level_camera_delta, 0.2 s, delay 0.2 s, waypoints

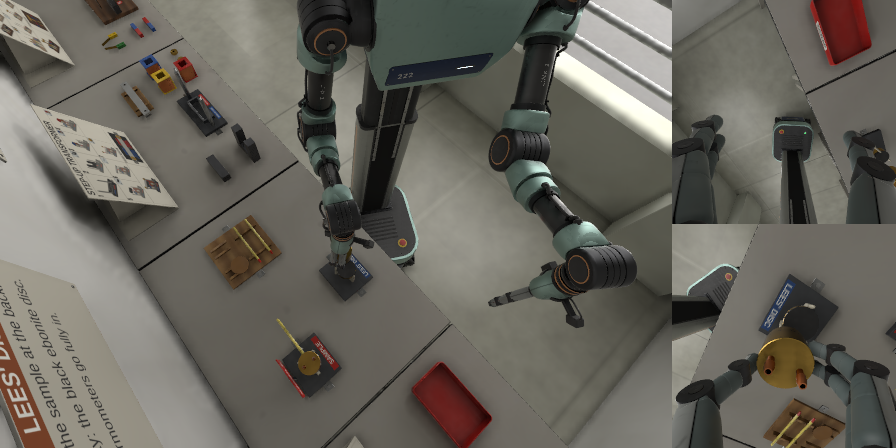R 16 939 320, 0 100 1, -27 1 -96, 49, tips 0 -33 144, 12 33 146, -12 33 146. L 428 776 155, 0 100 0, -98 0 -19, 126, tips 0 75 145, 12 -74 147, -12 -74 147. Base. Camera 1084, 0 92 39, 100 0 0

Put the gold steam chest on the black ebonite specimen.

R514512467499508500486t500530490i500477494m500476494 L499499501500500500500 B500500500
